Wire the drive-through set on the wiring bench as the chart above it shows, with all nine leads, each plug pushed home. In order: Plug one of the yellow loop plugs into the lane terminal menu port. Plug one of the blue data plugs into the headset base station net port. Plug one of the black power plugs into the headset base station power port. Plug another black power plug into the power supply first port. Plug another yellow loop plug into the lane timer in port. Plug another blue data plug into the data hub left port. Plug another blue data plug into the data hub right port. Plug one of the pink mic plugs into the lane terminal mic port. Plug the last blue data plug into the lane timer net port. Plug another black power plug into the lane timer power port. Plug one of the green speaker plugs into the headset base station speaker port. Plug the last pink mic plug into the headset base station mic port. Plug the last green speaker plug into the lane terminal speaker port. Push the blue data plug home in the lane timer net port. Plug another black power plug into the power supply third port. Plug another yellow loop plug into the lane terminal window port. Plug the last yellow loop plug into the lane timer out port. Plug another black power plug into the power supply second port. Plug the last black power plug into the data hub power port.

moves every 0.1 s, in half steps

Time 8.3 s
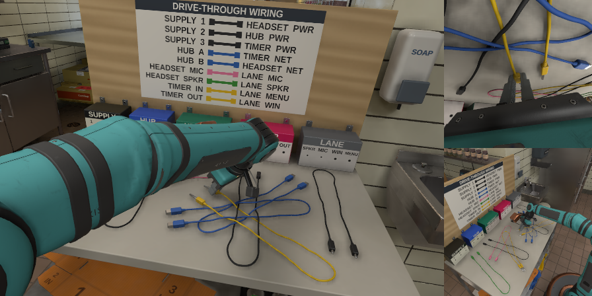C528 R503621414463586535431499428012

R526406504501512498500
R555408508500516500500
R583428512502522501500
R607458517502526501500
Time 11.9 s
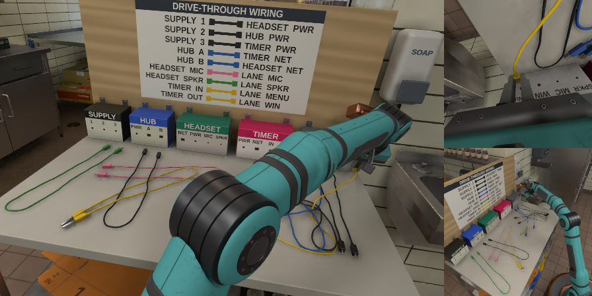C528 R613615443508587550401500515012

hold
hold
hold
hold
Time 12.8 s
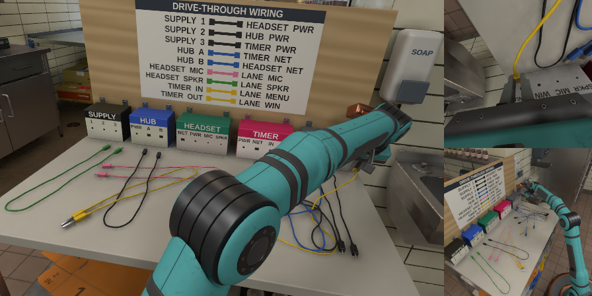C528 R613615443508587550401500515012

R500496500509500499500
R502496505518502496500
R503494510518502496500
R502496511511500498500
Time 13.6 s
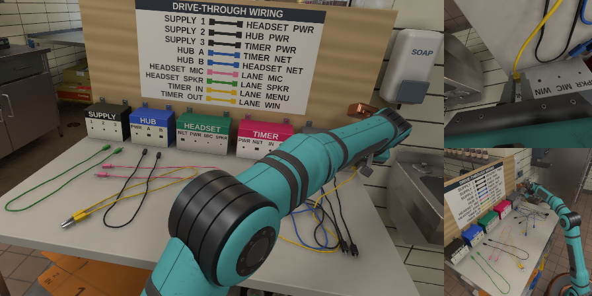C528 R614615447509581558401500516012

R500496511
R500496511
R500496511
R500496511
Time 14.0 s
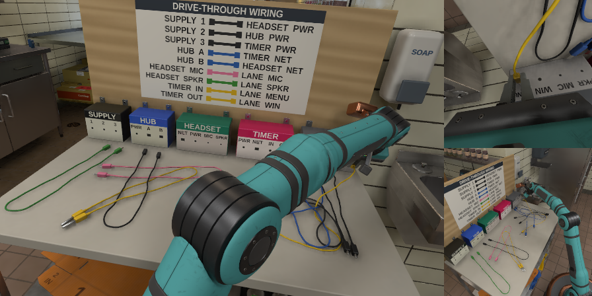C528 R614615449509581557401500516012

R501496513
R501496515
R502496518
R504496523
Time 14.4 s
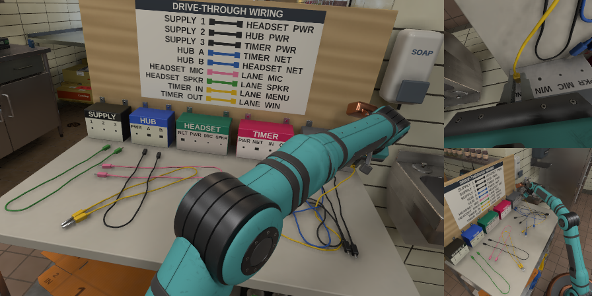C528 R614615449508582557401499515012

R498498499
hold
R499496497
hold
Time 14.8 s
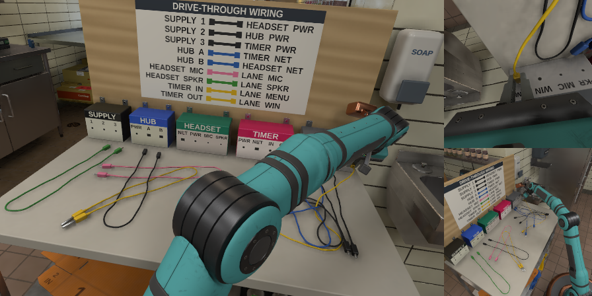C528 R614615449509581557401500516012

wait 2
R497496497
R496496494
R496496492
hold
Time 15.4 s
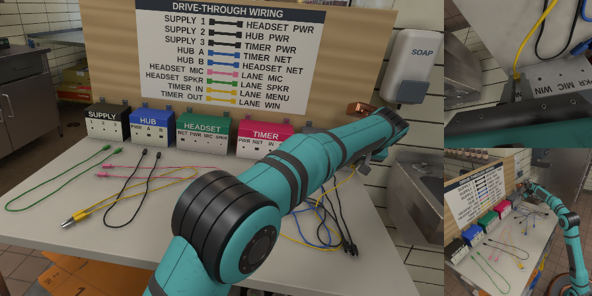C528 R614615449509581558401500516012

hold
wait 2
R498496495503500499500
R498498493507500498500
R500496496
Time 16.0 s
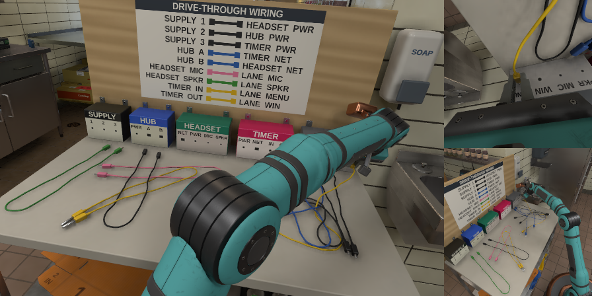C528 R614615449510580559401500516012

R499496502
R502496507
R502496511
R502496511
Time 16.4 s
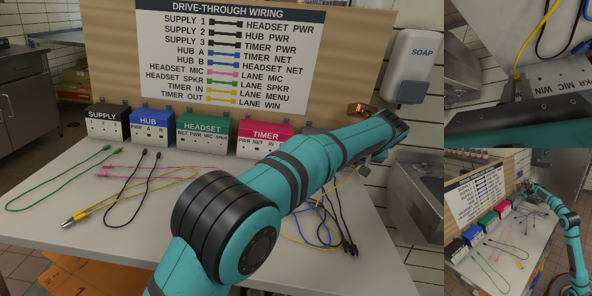C528 R614615450509579560401500516012

R502496511
R501496513
R503496516
R503496516
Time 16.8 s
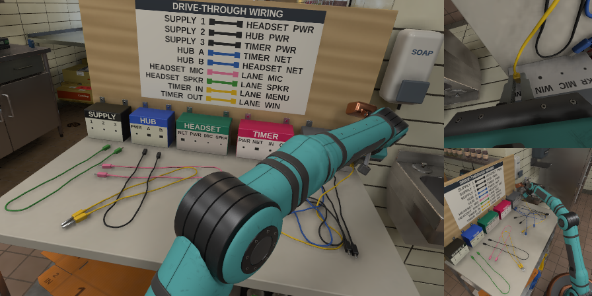C528 R614615452509580560401500515012

R501496513
R501496513
R503496516
R502496518
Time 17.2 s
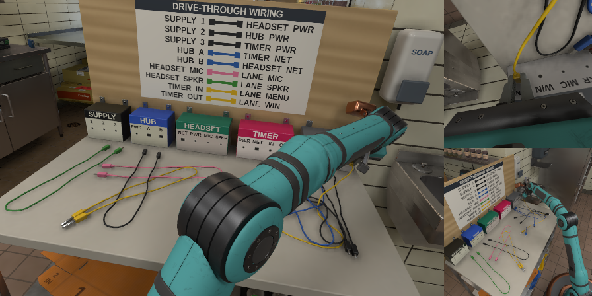C528 R614615453509580559401499516012

R505496521
R498498499500500500500
R501496498503500499500
hold
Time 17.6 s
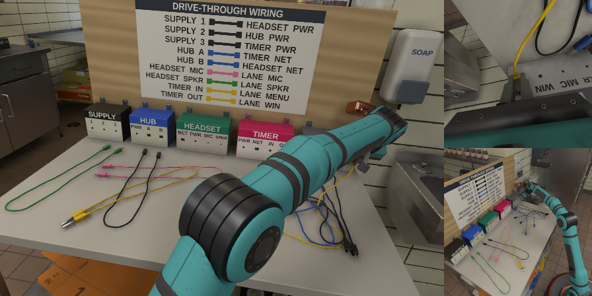C528 R614615453509580559401499516012

hold
hold
hold
R498496499503500497500
R499496497
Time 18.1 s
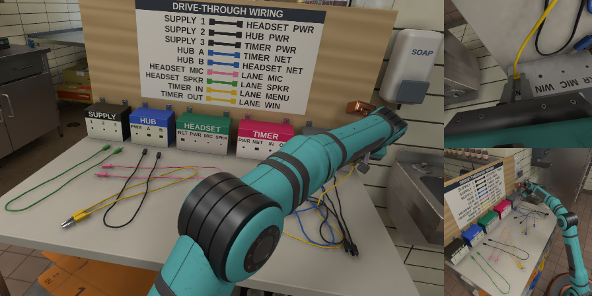C528 R614615453509580560401500515012

hold
hold
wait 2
R500496496500500500511
hold
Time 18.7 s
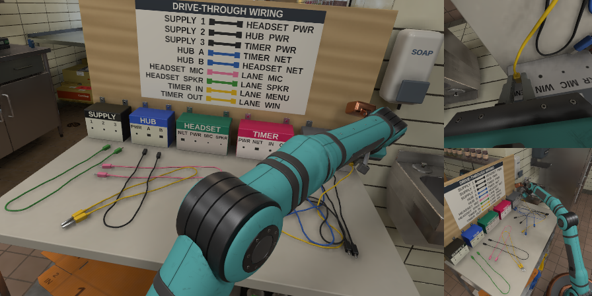C528 R615615453509579560401500515023

R497496497
hold
R496484494
R495466485
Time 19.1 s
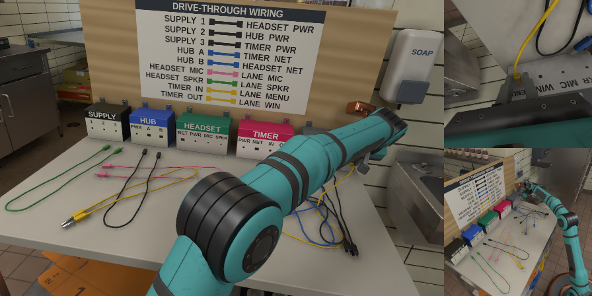C528 R614615452509579560401500515023

R481446478500504500500
R456432475497512501500
R425438484493520502504
R397460500491526501500
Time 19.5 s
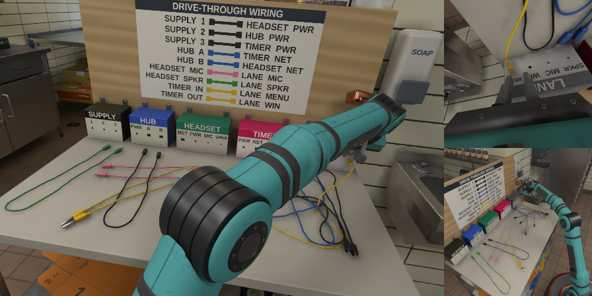C528 R608605449512580558402499522024

R382486511489530502505
R376502517488532504500
R378514518490532505500
R385528516490528503500
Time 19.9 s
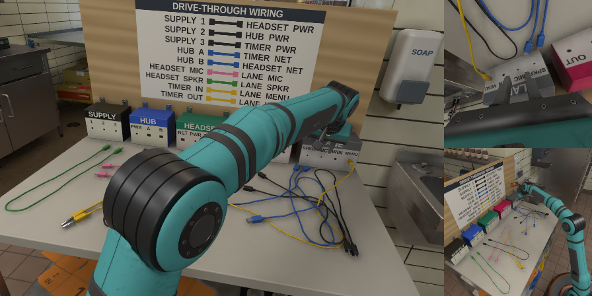C528 R586604452521585549409500540029

R405538513492522504500
R433542509495514502500
R463532503
R483518500
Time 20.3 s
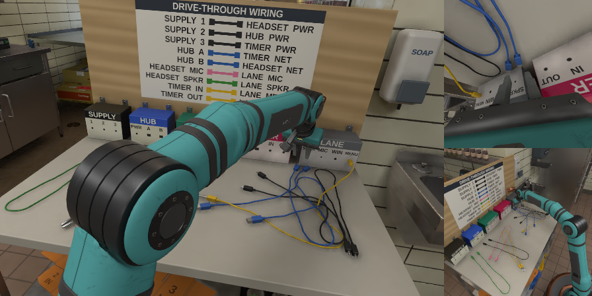C528 R573612454525587543413500550029

hold
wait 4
R499496497
hold
R499494497
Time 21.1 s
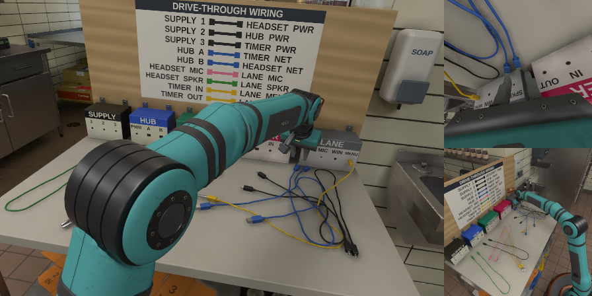C528 R572613454525587543413500550029

hold
R499496497
hold
hold
R499508497500500500497
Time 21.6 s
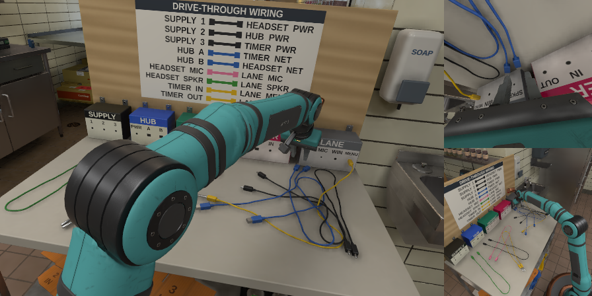C528 R572613454525587543413500550027

R498522499500500500493
R498538499
R496546499500500500497
R496544499
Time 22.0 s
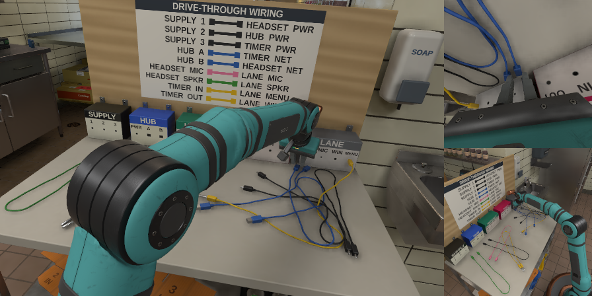C528 R572620454525587543413500550019

R496534499
R496518499
hold
R498504499500500500481
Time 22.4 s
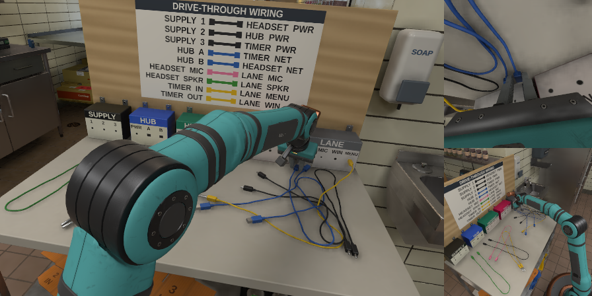C528 R572623454525587543413500550015

R501504498
hold
hold
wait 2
R490500498
